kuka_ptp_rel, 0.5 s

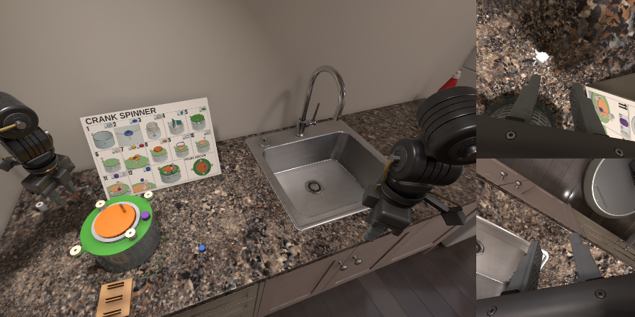R joints 113 37 -117 128 -69 7 107, 429 -250 212, 0 0 -100, -95 33 0, 35. L joints 108 64 -129 89 -69 3 22, 470 570 132, 0 9 -100, 100 -4 0, 37. Torso joints 886. Base. Camera 131 11 676, 72 9 -69, 13 -99 0

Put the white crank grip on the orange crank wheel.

R: PTP_REL {A1 0.30, A2 0.12, A3 0.10, A4 0.12, A5 -0.10, A6 0.30, A7 0.03}
R: GRIP(35.8)
L: PTP_REL {A1 -12.69, A2 -1.39, A3 3.71, A4 -29.66, A5 7.08, A6 6.18, A7 -31.53}
SET_torso({t1 -2.2})
